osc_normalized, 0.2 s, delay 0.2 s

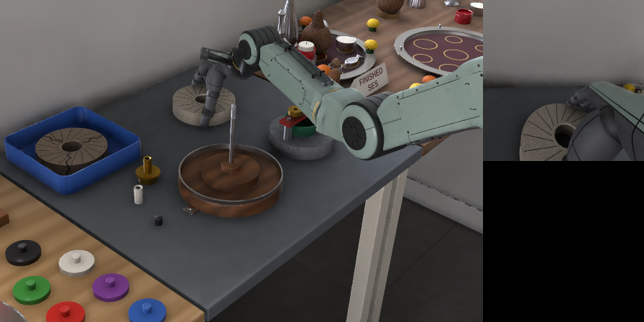R 158 -812 20, 30 -18 -94, -36 -93 7, 115, tips 23 -17 145, 28 134 145, 5 130 148, -16 127 145. Base. Camera 871 519 854, -44 -71 -55, -86 50 4

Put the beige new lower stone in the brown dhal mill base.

[0.001, -0.004, 0.029, 0.000, 0.000, 0.000, -1.00, -0.009, -0.002, 0.000, 0.001, -0.007, 0.000, 0.000, 0.000, 0.000, 0.000, 0.000, 0.000, 0.000, 0.000, 0.000]
